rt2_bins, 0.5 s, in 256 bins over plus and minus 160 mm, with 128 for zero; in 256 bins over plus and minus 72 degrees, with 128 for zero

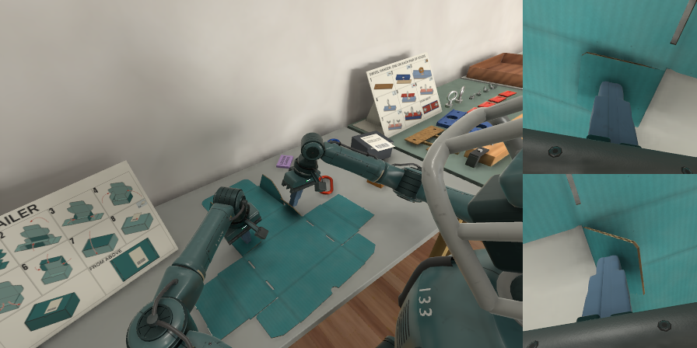R 564 -98 54, 16 21 -96, -3 98 21, 0. L 565 88 22, 18 -20 -96, 1 98 -20, 0. Base. Camera 81 313 633, 69 -43 -59, -59 -80 -10

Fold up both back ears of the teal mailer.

0 128 144 104 128 128 128 255 128 128 128 128 128 128 255 128 128 128
